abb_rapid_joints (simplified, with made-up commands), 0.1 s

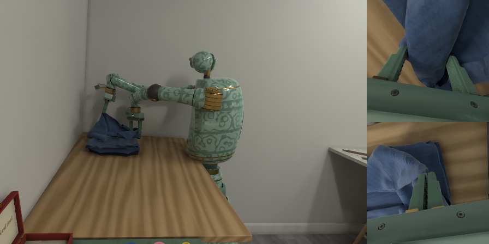R joints 87 7 -50 47 89 -119 -119, 686 -134 988, 21 3 -98, 14 -99 0, 3. L joints 101 -19 -113 51 137 -93 145, 480 -122 882, -8 5 -100, 77 -63 -9, 64. Torso joints 289. Base. Camera 304 1646 1319, -7 -98 -19, -99 5 11
T_ROB_R: MoveAbsJ [87.2,7.0,-49.6,47.0,88.9,-119.2,-118.7], v10, fine, tool0;
T_ROB_R: g_MoveTo 2.6;
T_ROB_L: MoveAbsJ [101.0,-19.1,-112.6,51.4,136.9,-92.6,145.2], v10, fine, tool0;
T_ROB_L: g_MoveTo 63.8;
Set_torso [289.2];
Set_base [0.0,0.0,0.0];

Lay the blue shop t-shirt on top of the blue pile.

T_ROB_R: MoveAbsJ [87.2,7.0,-49.6,47.1,89.0,-119.2,-118.7], v10, fine, tool0;
T_ROB_R: g_MoveTo 5.2;
T_ROB_L: MoveAbsJ [100.4,-20.5,-112.2,50.1,136.6,-93.1,145.8], v60, fine, tool0;
T_ROB_L: g_MoveTo 60.8;
Set_base [0.0,-0.1,0.0];
